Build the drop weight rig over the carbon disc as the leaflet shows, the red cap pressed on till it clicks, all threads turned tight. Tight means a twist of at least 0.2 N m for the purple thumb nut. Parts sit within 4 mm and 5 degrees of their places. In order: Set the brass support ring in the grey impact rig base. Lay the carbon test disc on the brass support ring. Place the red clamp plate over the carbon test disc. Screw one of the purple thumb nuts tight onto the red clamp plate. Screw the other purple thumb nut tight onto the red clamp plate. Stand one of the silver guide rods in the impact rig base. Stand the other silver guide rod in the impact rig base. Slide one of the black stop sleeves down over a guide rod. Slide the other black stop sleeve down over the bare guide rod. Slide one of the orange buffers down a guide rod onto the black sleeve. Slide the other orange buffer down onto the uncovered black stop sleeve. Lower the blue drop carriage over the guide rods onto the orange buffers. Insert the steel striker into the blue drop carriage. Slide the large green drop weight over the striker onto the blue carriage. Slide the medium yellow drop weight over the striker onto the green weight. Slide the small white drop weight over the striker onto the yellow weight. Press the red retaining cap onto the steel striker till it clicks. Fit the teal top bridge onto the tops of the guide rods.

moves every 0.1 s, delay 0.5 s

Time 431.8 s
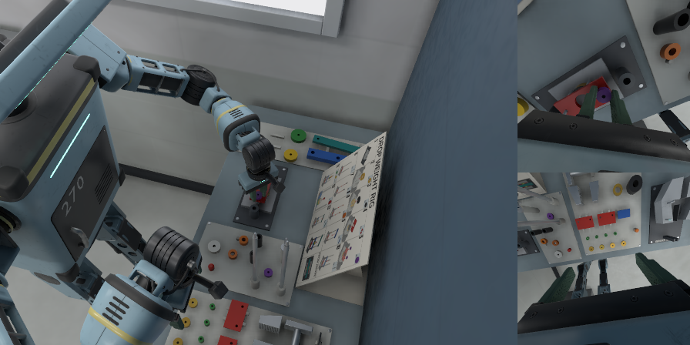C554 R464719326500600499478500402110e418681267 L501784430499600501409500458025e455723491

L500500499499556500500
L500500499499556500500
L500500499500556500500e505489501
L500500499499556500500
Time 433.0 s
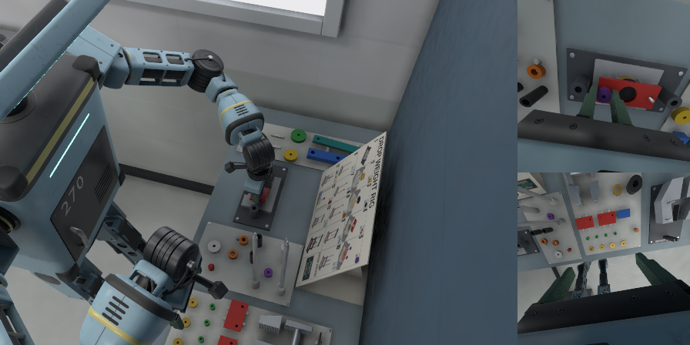C554 R464719326500600499478500403110e418681267 L501784430499600501546500589025e461711493

L500500500500500500500
hold
hold
hold
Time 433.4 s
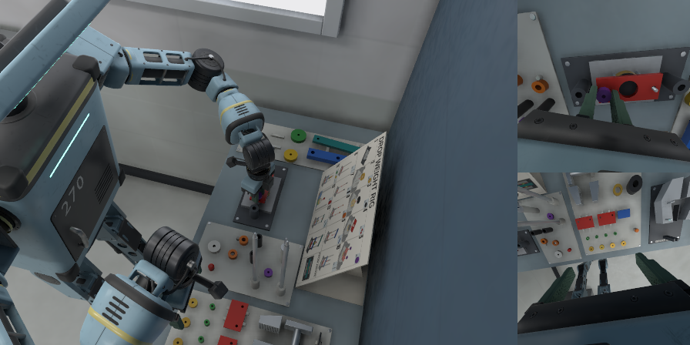C554 R464719326500600499478500403110e418681267 L501784430499600501555500583025e461710493

L500500499499485500510
L500500499499470500508
L500500499500458500500
L500500500500451500500
L500500501500446500500
L501500500500445500500
L500500500500445500500
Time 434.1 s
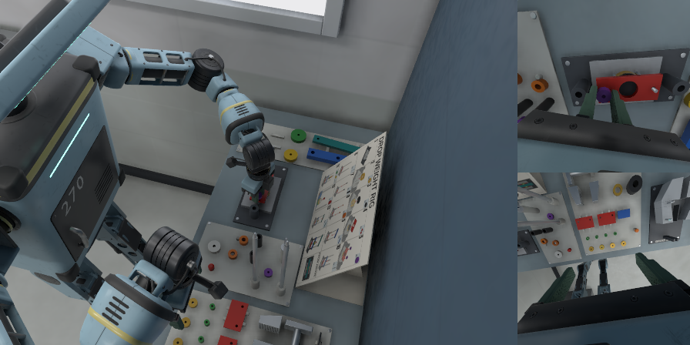C554 R464719326500600499478500403110e418681267 L501784430499600500549500587029e461711493

L500500500501445501500
L500500500500445501500
L500501500500445500500e496507499
L500500500500445500500
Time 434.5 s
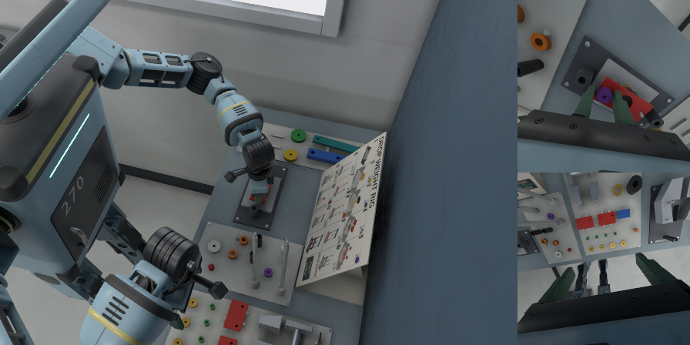C554 R464719326500600500478500403110e418681267 L501784430500600500482500598033e459714493

L500500500500446500500
L500500500500445500500
L500500500500445500500
L500500500500445500500
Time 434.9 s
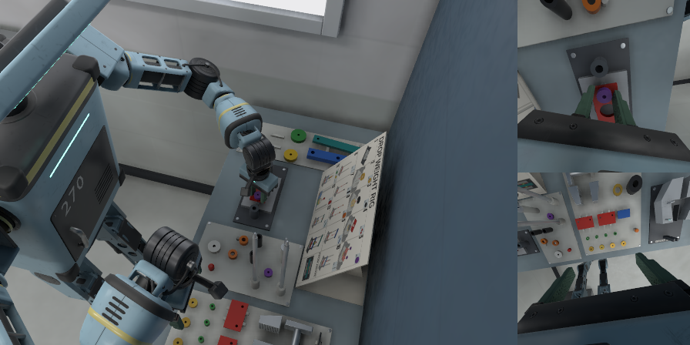C554 R464719326500600500478500403110e418681267 L501784429499600500416499555033e457718492

L500500500500446501500
L500500500500445501500
L500500500501445500500e494509495
L500500500501445500500
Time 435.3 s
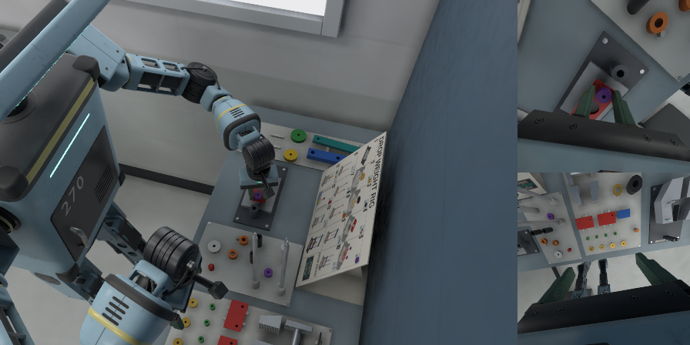C554 R464719326500600500478500403110e418681267 L501784429500600500403500477033e455722491

L500500500500445500500
L499501501500445500500
L500500500500445500500
L500500500500445500500
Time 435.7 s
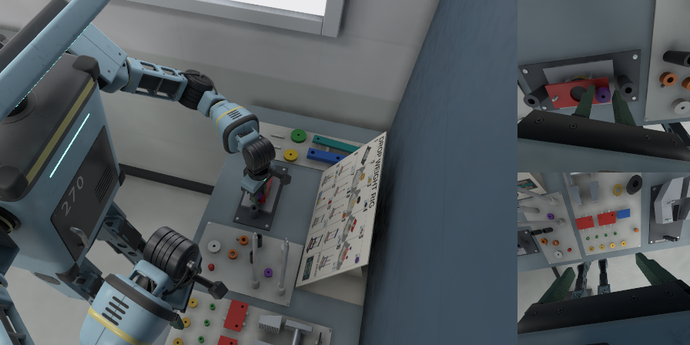C554 R464719326500600499478500403110e418681267 L501784429499600500450499414033e452727489

L500500500500446500500
L500500500500446500500e492512490
L500500500500447500500
L500500500500454500500
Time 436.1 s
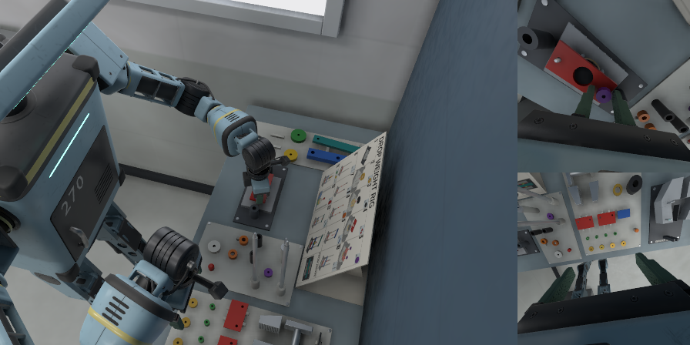C554 R464719326500600500478500403110e418681267 L501784430500600500538501408033e448734485

L500500500500466500481
L500500500501493500500
L500500500501521500500
L500500500500541500500
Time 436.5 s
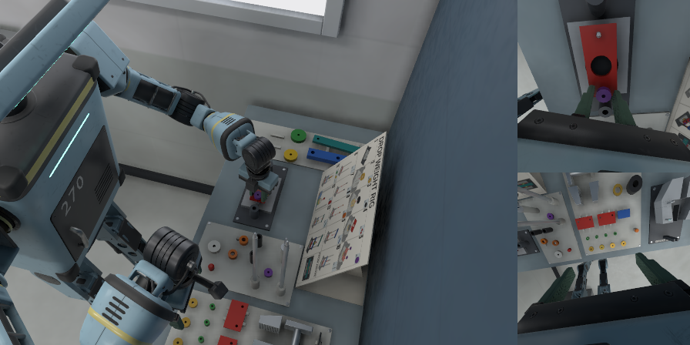C554 R464719326500600500478500402110e418681267 L501784429499600500589500454033e445738481

L500500500500552500500
L500500499500555500500e511484515
L500500499500556500500
L500500499500556500500
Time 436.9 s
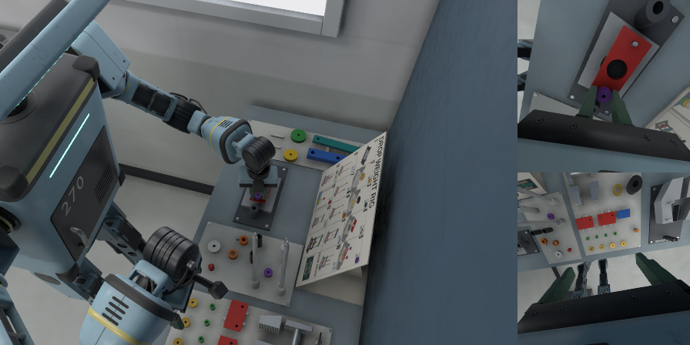C554 R464719326500600499478500402110e418681267 L501784430499600500600501497025e442741478

L500500499499555500500
L500500499499556500500
L500500499500556500500
L500500499500556500500
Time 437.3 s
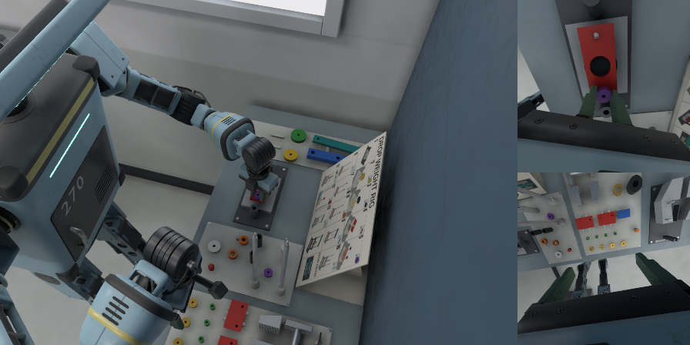C554 R464719326500600499478500403110e418681267 L501784430499600501575501434025e446736483

L500500499499556500500
L500500499499556500500
L500500499500556500500
L500500499500556500500
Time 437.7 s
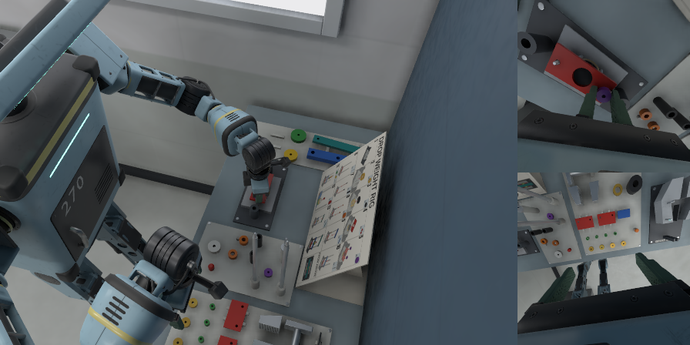C554 R464719326500600499478500403110e418681267 L501784430499600500502500400025e450730487

L500500499499556500500e507487505
L500500499499556500500
L500500499500556500500
L500500499500556500500
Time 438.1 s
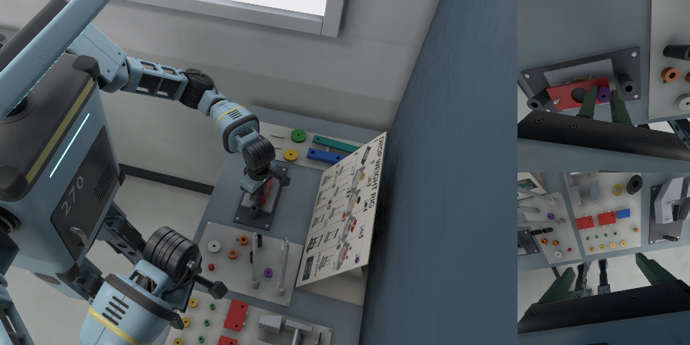C554 R464719326500600499478500403110e418681267 L501784430499600501428500430025e453725490

L500500499500556500500
L500500499500555500500
L500500499499556500500
L500500499500557500500
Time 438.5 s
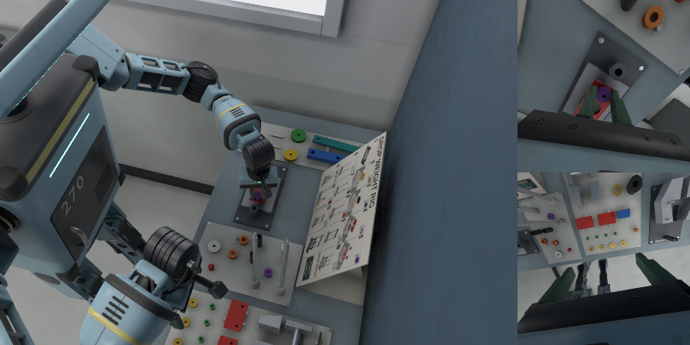C554 R464719326500600499478500403110e418681267 L501784430500600500400500506025e456720491

L500500499500555500500
L500500499500555500500
L500500499500555500500
L500500499500547500500
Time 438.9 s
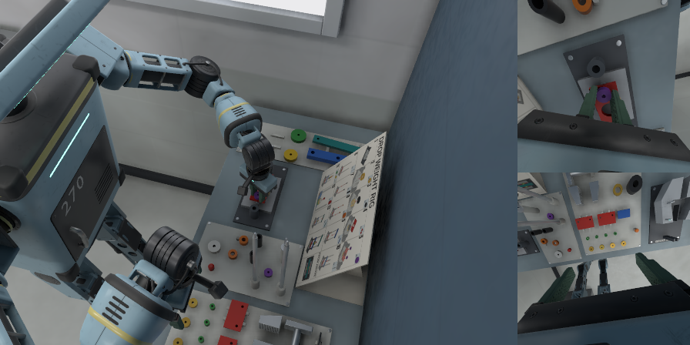C554 R464719326500600499478500403110e418681267 L501784430500600501436499577025e458716492

L500500499500536500500e504492500
L500500499500520500500
L500500499500507500500
hold
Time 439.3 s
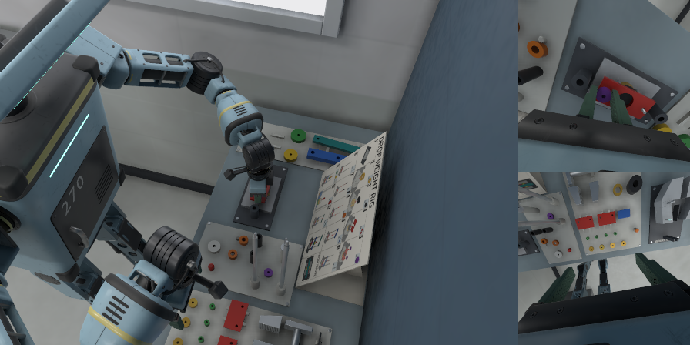C554 R464719326500600499478500403110e418681267 L501784430500600501513500599025e460713493

hold
L500500499500486500510
L500500499500471500507
L500500499500457500500
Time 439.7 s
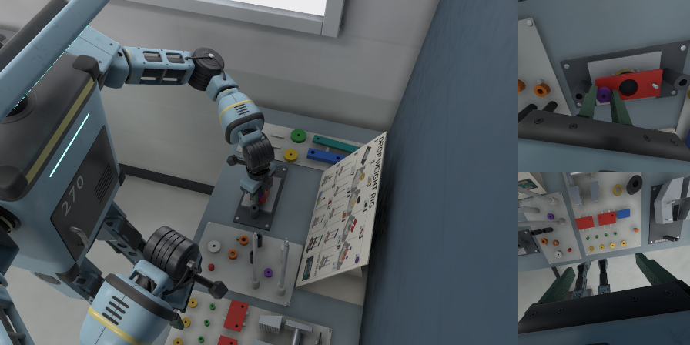C554 R464719326500600499478500403110e418681267 L501784430500600500562500578025e461710493

L501500500500448500500
L501500500500445500500
L500500501500445500500
L500500500500444500500
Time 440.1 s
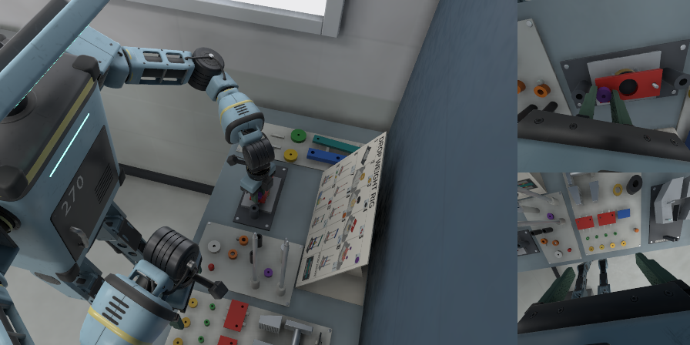C554 R464719326500600499478500403110e418681267 L501784430500600500557500582026e461710493

L500500500500444500500
L500500500500444500500e497507499
L500500500500445501500
L500500500500444501500
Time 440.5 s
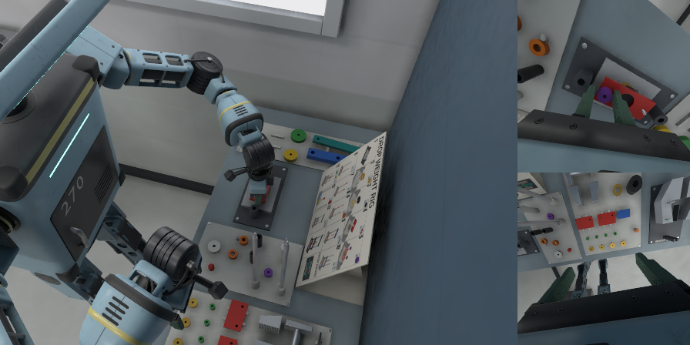C554 R464719326500600499478500403110e418681267 L501784429500600500480500598032e459714492

L500500500500444500500
L499501501500444500500
L500500500500445500500
L500500500500445500500
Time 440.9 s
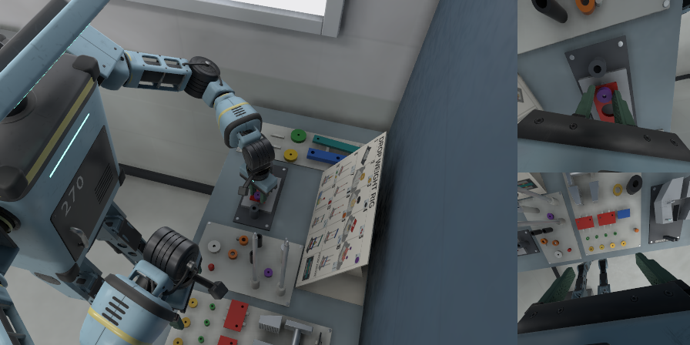C554 R464719326500600500478500402110e418681267 L501784429500600500414500552032e457718492

L500500500501444500500
L500500500500444501500
L500500500500444500500e495509495
L500501501500444500500
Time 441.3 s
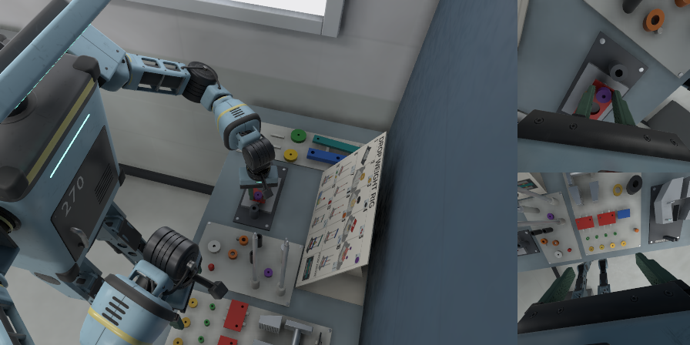C554 R464719326500600499478500402110e418681267 L501784430500600500402500482032e455722491

L500500500500445500500
L500500500500444500500
L500500500500444500500
L500500500500445500500
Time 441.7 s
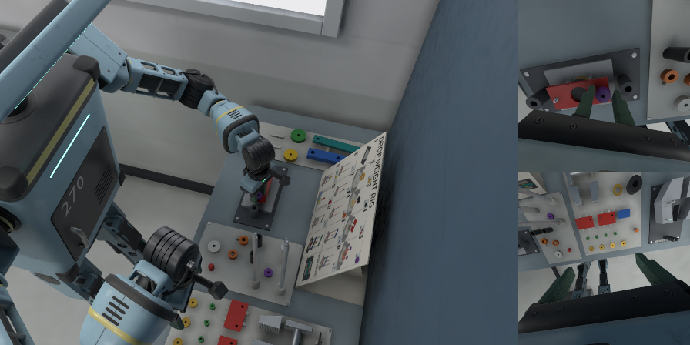C554 R464719326500600500478500403110e418681267 L501784429499600500455500411032e452728489

L500500500500445500500
L500500500500444500500e492512489
L500500500500446500500
L500500500500453500500
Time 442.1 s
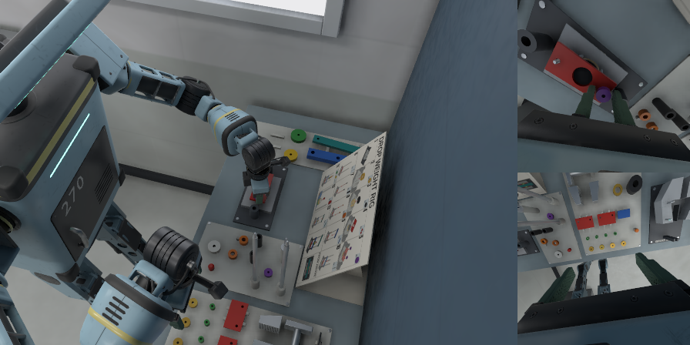C554 R464719326500600500478500403110e418681267 L501784430500600500535500406032e448733485

L499501500500466501481
L500500500500494500500
L501500500500521500500
L500500500500541500500
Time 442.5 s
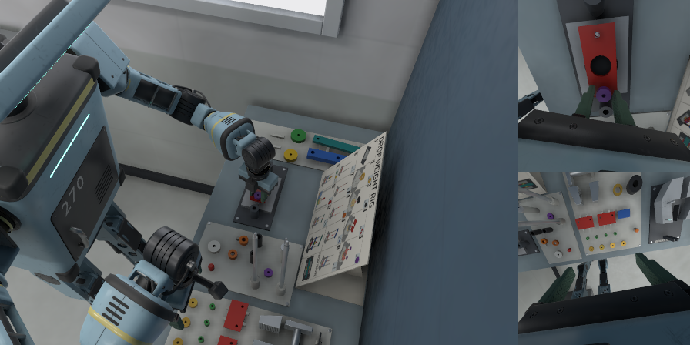C554 R464719326500600500478500403110e418681267 L501784429500600500588500452032e445737482

L500500500500551499500
L500500500500555499500e511484515
L500500500500556500500
L500500499500556500500
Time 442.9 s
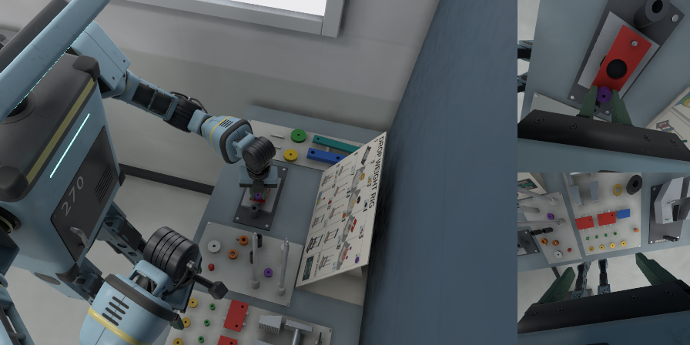C554 R464719326500600500478500403110e418681267 L501784429499600500600501496024e443741478

L500500499500556500500
L500500499500555500500
L500500499500556500500
L500500499499555500500
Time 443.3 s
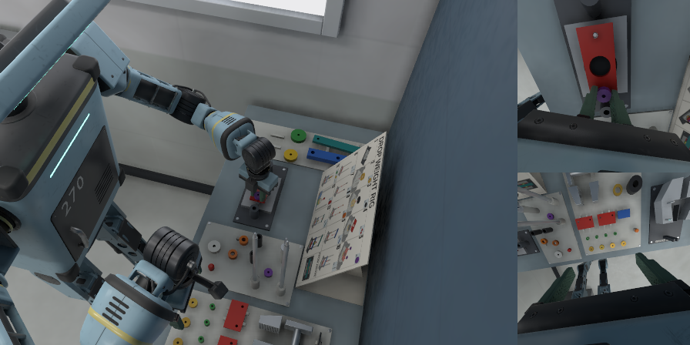C554 R464719326500600499478500403110e418681267 L501784430499600500574501433023e447736483

L500500499499556500500
L500500499499556500500
L500500499499556500500
L500500499499555500500e508486505
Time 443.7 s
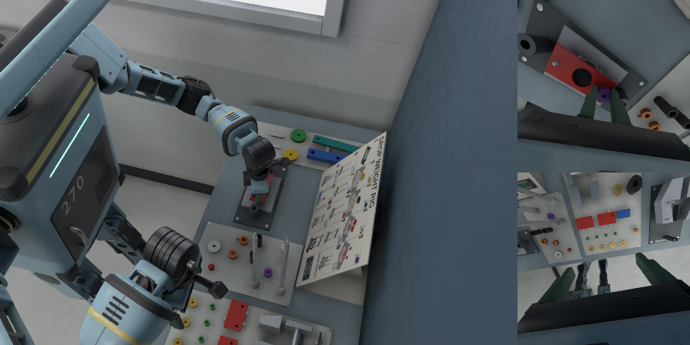C554 R464719326500600499478500403110e418681267 L501784430499600501501501400023e451730487

L500500499499555500500
L500500499499556500500
L500500499500556500500
L500500499500556500500
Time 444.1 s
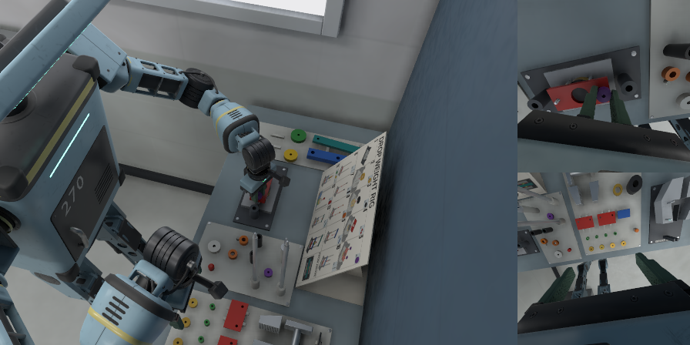C554 R464719326500600499478500403110e418681267 L501784430499600501427500431023e454725490

L500500499500556500500
L500500499500556500500
L500500499500556500500
L500500499500556500500
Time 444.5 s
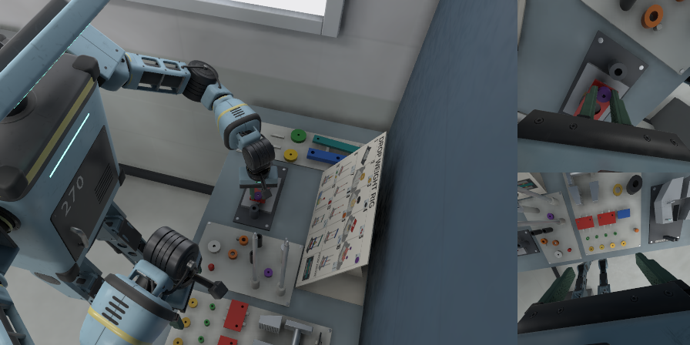C554 R464719326500600499478500403110e418681267 L501784430500600500400500507023e456720492

L500500499500556500500
L500500499500556500500
L500500499500554500500
L500500499500547500500
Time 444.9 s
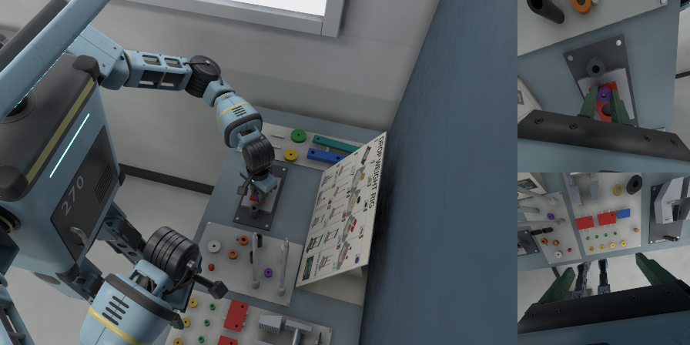C554 R464719326500600499478500403110e418681267 L501784430500600501437499578023e459716492

L500500499500536500500
L500500499500521500500
hold
hold
